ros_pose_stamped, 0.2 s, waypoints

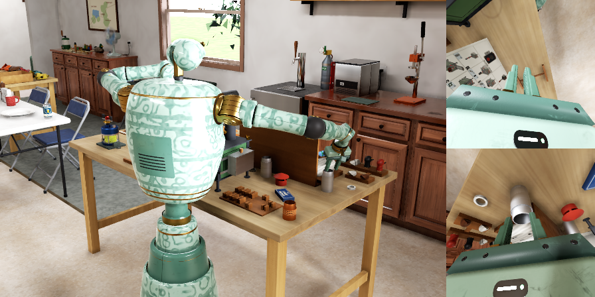R 491 -542 125, 32 27 -91, -65 76 0, 36. L 397 280 330, 0 0 -100, -57 82 -1, 14. Base. Camera -1538 -974 872, 85 42 -31, 44 -90 0
right_pose: {position: {x: 0.4906, y: -0.5423, z: 0.1250}, orientation: {x: -0.335, y: 0.917, z: 0.074, w: 0.203}}
right_gripper: {position: 0.0358}
left_pose: {position: {x: 0.3974, y: 0.2799, z: 0.3301}, orientation: {x: -0.298, y: 0.955, z: -0.002, w: 0.001}}
left_gripper: {position: 0.0138}
base: {forward: 0.0000, left: 0.0000, turn_left: 0.000}

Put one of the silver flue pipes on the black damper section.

right_pose: {position: {x: 0.4906, y: -0.5416, z: 0.1244}, orientation: {x: -0.336, y: 0.917, z: 0.073, w: 0.202}}
left_pose: {position: {x: 0.3973, y: 0.2800, z: 0.3301}, orientation: {x: -0.298, y: 0.955, z: -0.002, w: 0.001}}
base: {forward: 0.0003, left: 0.0001, turn_left: 0.000}
